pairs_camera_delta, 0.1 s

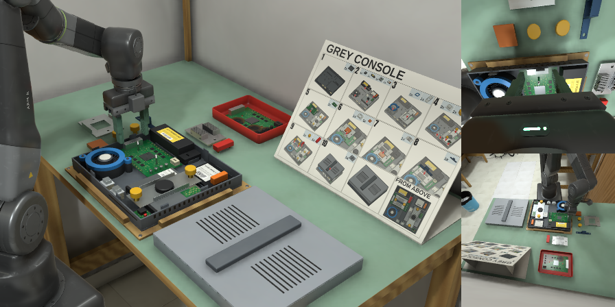R -236 -48 1411, 0 86 52, 78 -33 54, 57. Base. Camera 734, 0 -86 -52

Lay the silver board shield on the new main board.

position x=-3 y=-27 z=-13 grip=+33 | base forward=+0 left=+0 turn_left=+0.0
